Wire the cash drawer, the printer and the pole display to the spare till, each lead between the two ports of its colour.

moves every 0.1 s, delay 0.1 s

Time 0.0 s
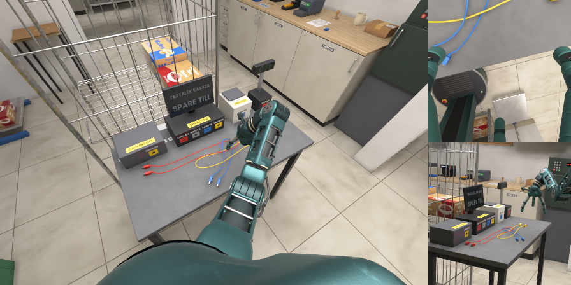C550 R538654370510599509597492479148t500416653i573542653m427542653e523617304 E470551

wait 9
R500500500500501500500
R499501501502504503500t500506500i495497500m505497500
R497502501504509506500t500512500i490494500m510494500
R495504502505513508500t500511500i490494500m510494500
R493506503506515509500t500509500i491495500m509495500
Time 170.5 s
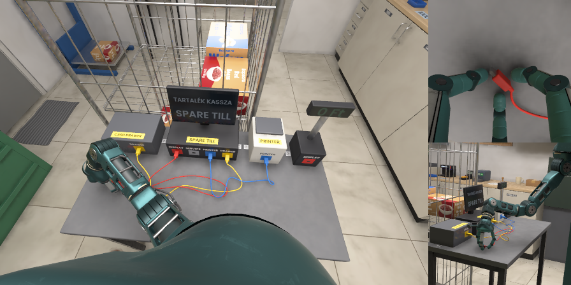C554 R402675332500600500600500504036t500473652i523513652m477513652e466626286 E517554

R500492500
R500487500500500501500t500502500i498499500m502499500
R502481500499501506500t500504500i496498500m504498500
R504476500498501512500t500504500
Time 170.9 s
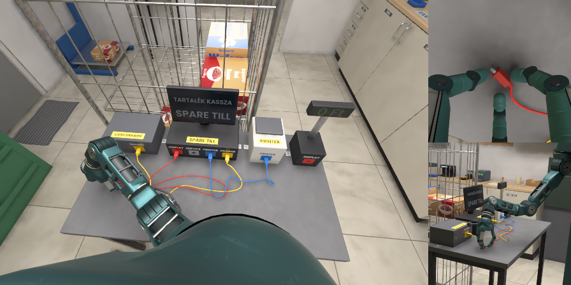C554 R402672332500600500600500504036t500474652i523513652m477513652e466626286 E517554

R506471501497501516500t500504500i496498500m504498500
R507468501497501517500i496498499m504498499
R507474501497502518500i499499500m501499500
R507484501497502518500t500502499i497498499m503498499
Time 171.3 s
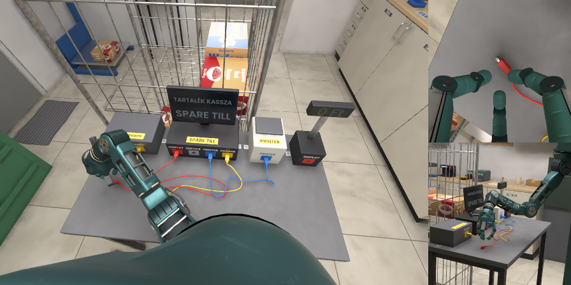C554 R403660332479598497598521502025t500479652i518511652m482511652e472630286 E517554

R508498501497501518500t500505498i494496497m507496497
R508511501497501518500t500501500i499499500m501499500
R507521501497501517500t500503499i496498498m504498498
R506526501497501517500t500497501i504502502m496502502
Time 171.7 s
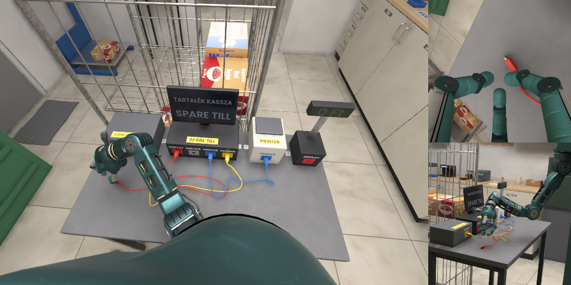C554 R405658332454588494589546499016t500482651i514508650m486508650e482636283 E517554

R504522501498502515500t500498501
R503514501499502512500
R501506501499501506500
R501502500
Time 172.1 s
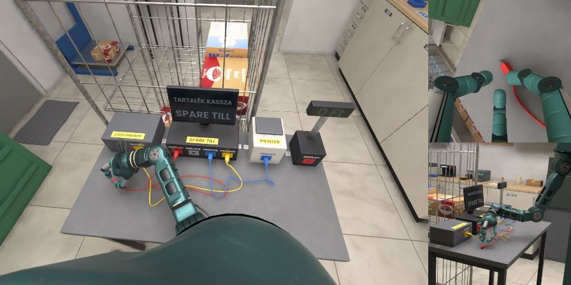C554 R407666332436576493576564495022t500480652i517510652m483510652e489639278 E517554

R500501500500500500500
hold
hold
hold
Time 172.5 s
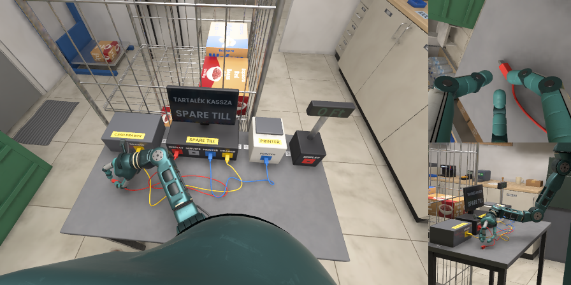C554 R407667332434575493575566495023t500480652i517510652m483510652e489639277 E517554

hold
R495502499500495500500
R491505498500491500500
R493509499500493500500
R498512500
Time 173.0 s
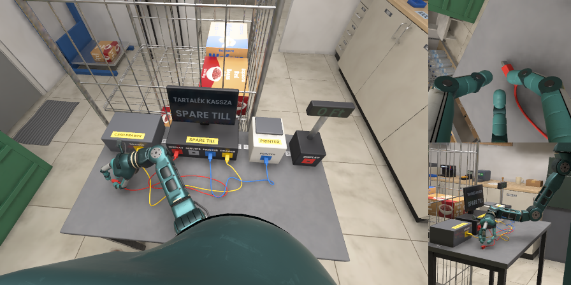C554 R404668332435575488576566501023t500480652i517510652m483510652e487638280 E517554

R500512500
R500510500t500502500i498499500m502499500
R500507500t500504500i496498500m504498500
R500504500t500504500
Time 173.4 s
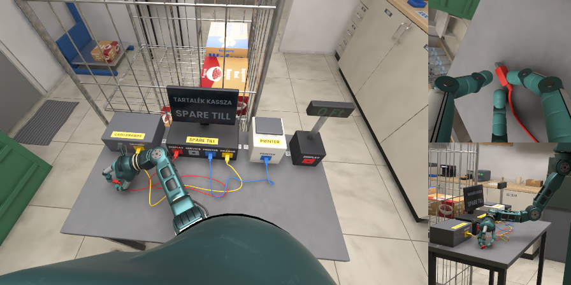C554 R404673332435575487576565501022t500481652i517510652m484509652e486637282 E517554

R500502500t500504500i496498500m504498500
Rt500504500i496498500m504498500
R500501499t500504500i496498500m504498500
Rt500504500i501500500m500500499
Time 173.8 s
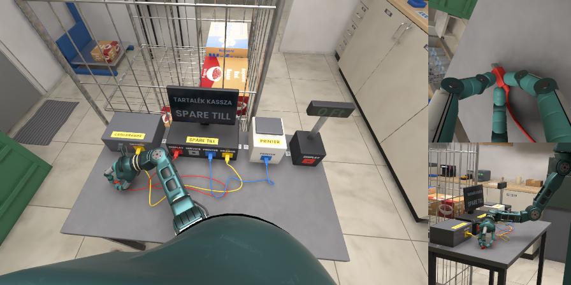C554 R404674332435575487576565501012t500486652i513508653m487507653e487637282 E517554

R500501500t500504500m499500499
Rt500504500
R500501500t500501499i496498498m503498499
R500500500t500504497i491495496m509495496
R500497500
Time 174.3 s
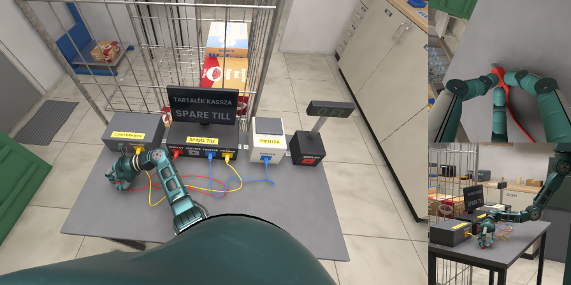C554 R404674332435575487575566501010t500489652i513508652m487507652e487637282 E517554

R500491500
R500482500t500504498i491495496
R500478500t500504498i490494495m509495496
R500484500t500505498i489494494m510494495
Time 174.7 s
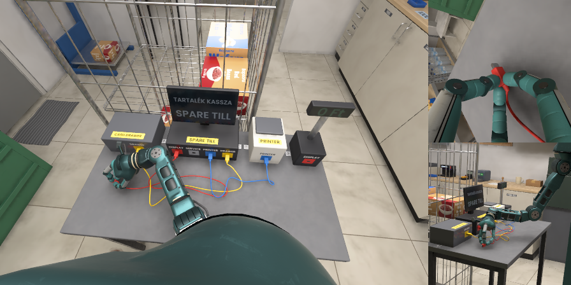C554 R404669332435575487576565501007t500492651i512507652m488507652e487637281 E517554

Rt500505498i488493494m511494494
Ri488493493
R500500500t500501499i492496496m507496496
hold
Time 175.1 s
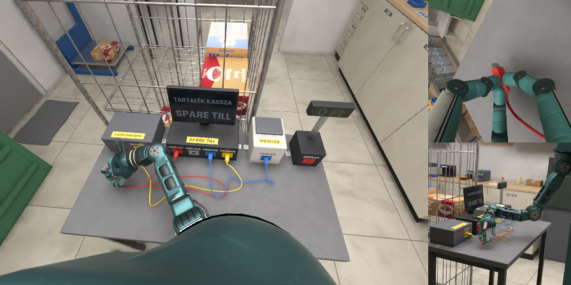C554 R404666332435575487576565501006t500493650i512507652m489507652e487637281 E517554

R501497500
R502486500t500502499i492495496m508495496
R503472501501501499500t500503499i491495495m509495495
R509461501504504495500t500504498i489494494m510494494
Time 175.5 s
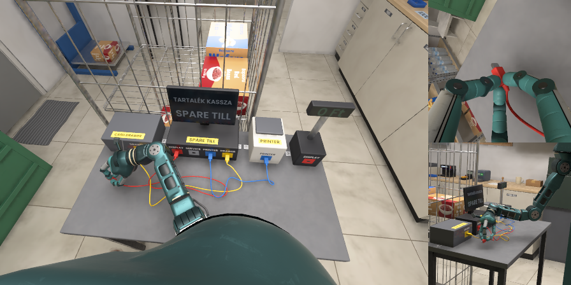C554 R405663332435575487576565501006t500492650i512507653m489507652e487637281 E517554

R516456500506507492500t500505498i488493493m511494494
R525458500508509490500m512493493
R533463502508509489500t500502499i491495495m508495496
R539471503508509489500t500501500i493496496m507496497
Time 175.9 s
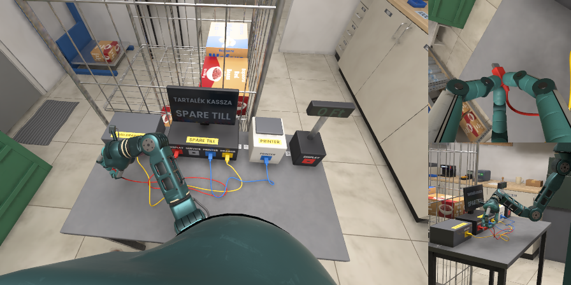C554 R413645333444583502583556499005t500493650i512507652m489506652e487638280 E517554

R543477503508509489500
R545483502507508489500
R547487503507508490500i492495496
R549492503506507491500
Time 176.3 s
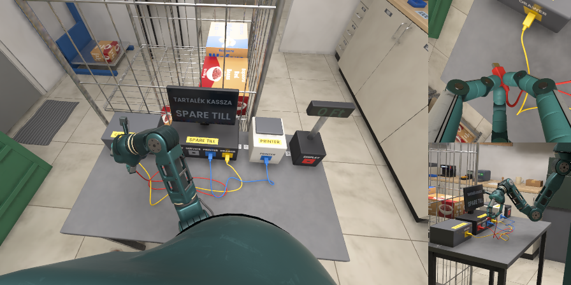C554 R432636334459589517590543493006t500493651i512507653m489507652e490639280 E517554

R549494502506507491500
R549497502506506491500
R549499502506506491500
R549501502506506492500
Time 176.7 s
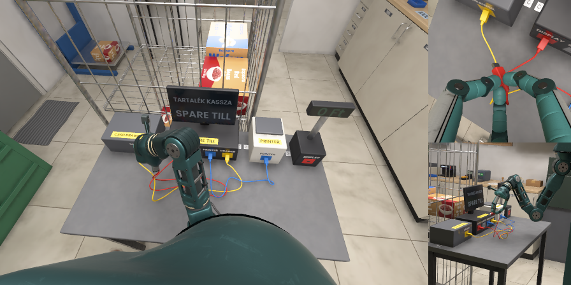C554 R453634335472591529594533487006t500493651i512507653m489507653e496640279 E517554

R549502501505506492500
R549503501505506492500
R549504501505506492500
R548505500505506493500
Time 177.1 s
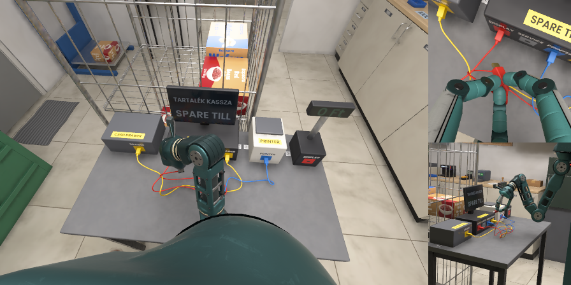C554 R474635336485591539595524481006t500493651i512507653m489507652e502642275 E517554

R548507499505506493500
R548508499505506492500
R548508499505506492500
R548508499505505493500
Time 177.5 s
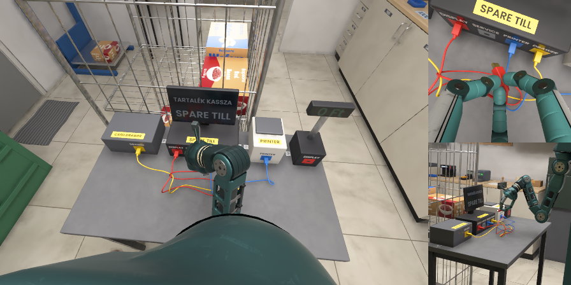C554 R495638335498589546595516474006t500493651i512507653m489507652e508644269 E517554

R548509499505505493500
R548510499505506493500
R547511498505506493500
R540509498504505494500
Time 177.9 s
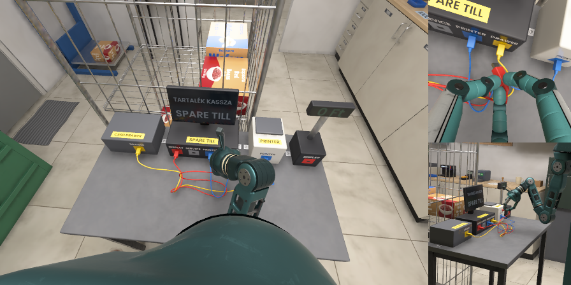C554 R516642335510585552594509468006t500493651i512507653m489507652e511645261 E517554

R531507498503504495500
R517504500
R505502500500501498500
R500500500500501499500
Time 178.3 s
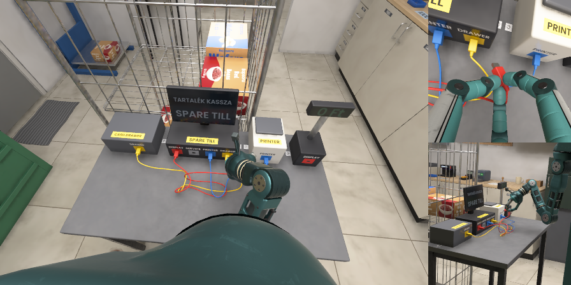C554 R527644335517582555593505464006t500493651i512507653m489507652e511646257 E517554

hold
hold
R512501499501501499500
R525503498502502497500
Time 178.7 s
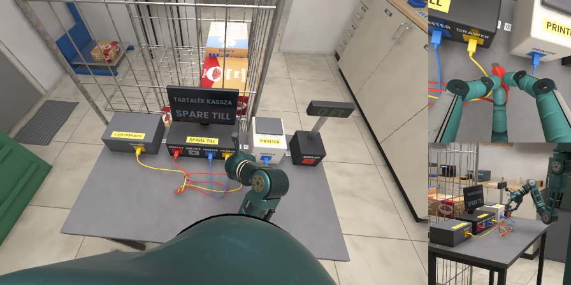C554 R528644334518582555593504463006t500493651i512507653m489507652e511646257 E517554

R535506496503504495500
R539509496505505493500
R541510496506506492500
R541511495506506492500
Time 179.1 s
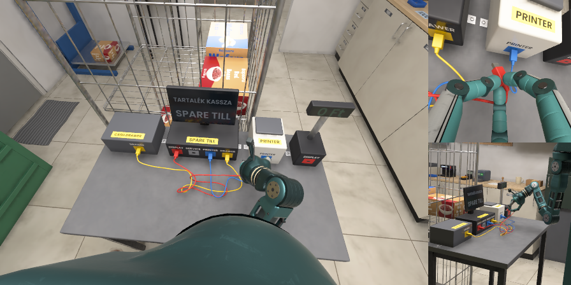C554 R543647333527577558591500458006t500493651i512507653m489507652e511646255 E517554

R540512496505507492500
R540513497505507491500
R540514497506507491500
R540515497506506491500
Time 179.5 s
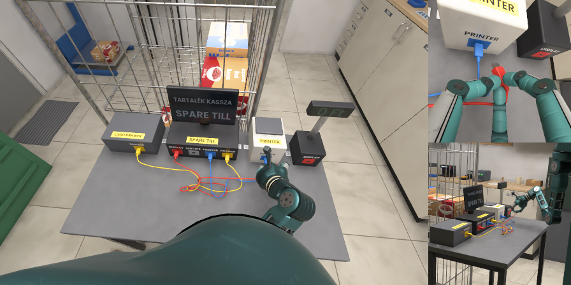C554 R561652331542568561586493449006t500493651i512507653m489507652e510646251 E517554

R540516498506506491500
R540516499506507491500
R539517501507508491500
R538518503507508490500
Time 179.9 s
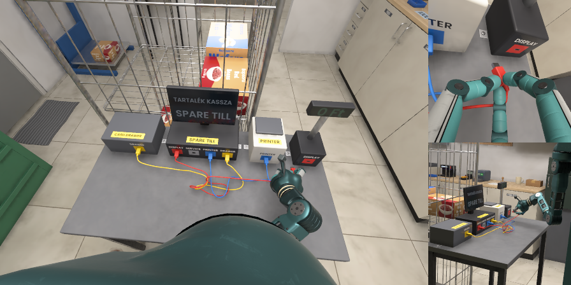C554 R578659331555556562579488440006t500493651i512507653m489507652e509647250 E517554

R536519505508509489500
R533517507508509488500
R525514510507508489500
R516510511505506492500
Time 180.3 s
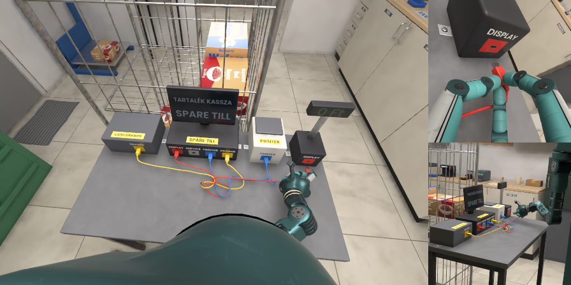C554 R593666333570539559569483430006t500493651i512507653m489507652e510647250 E517554

R507506507503504496500
hold
hold
hold
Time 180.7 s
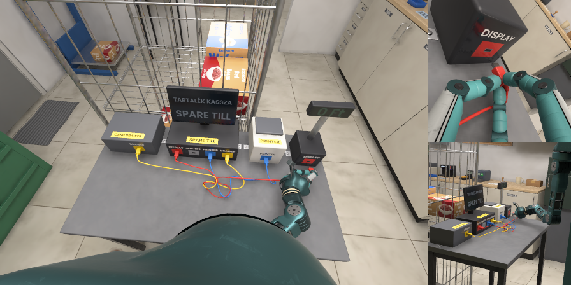C554 R596668335575533557564482426006t500493651i512507653m489507652e510646251 E517554

hold
hold
hold
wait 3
R500500508500500496500
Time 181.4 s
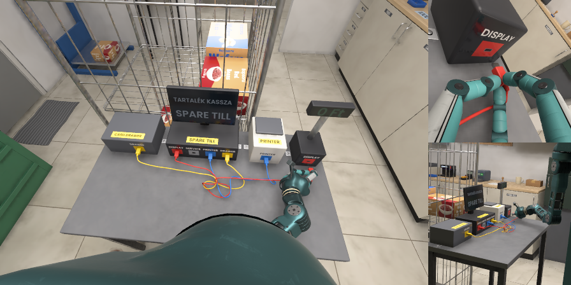C554 R596668335575533557564482426006t500493651i512507653m489507652e510646251 E517554

R499500515501501494500
R499500515501501495500
R500500511
R501500506
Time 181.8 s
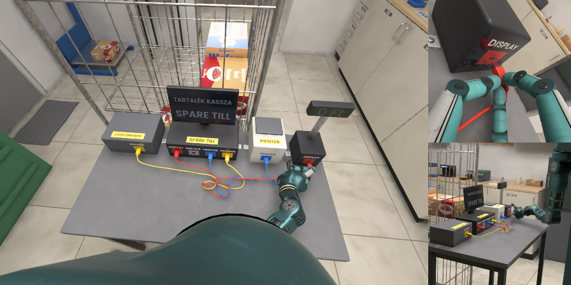C554 R596668340577528557563479425006t500493651i512507653m489507652e511646252 E517554

R501500504
R501501502
R501501502
R502501502t500502499
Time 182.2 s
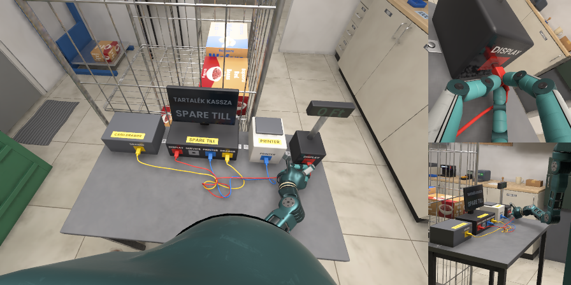C554 R596668342578528557562479425006t500493651i512507653m489507653e512646253 E517554

R502501502
R502500504
R501499506
hold
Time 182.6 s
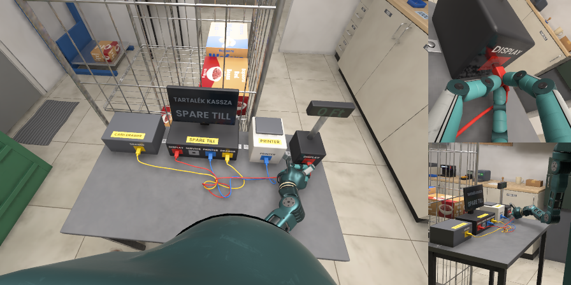C554 R597668342578528557563479425006t500493650i512507653m488507653e513646254 E517554

hold
Rt500502499i491495495m509495495
Rt500501500i492495496m508495496
R502499504
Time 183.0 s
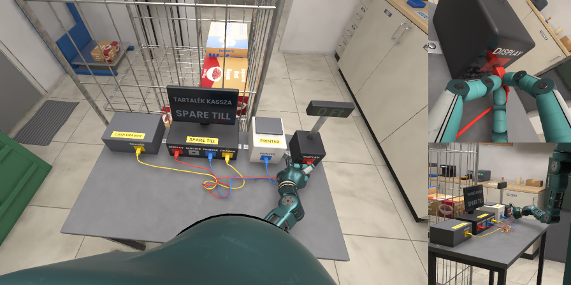C554 R597668343578528556562479425006t500493650i512507652m488507653e513646254 E517554

R502498506498499500500
R503497507497499500500
R503497508496499500500
hold
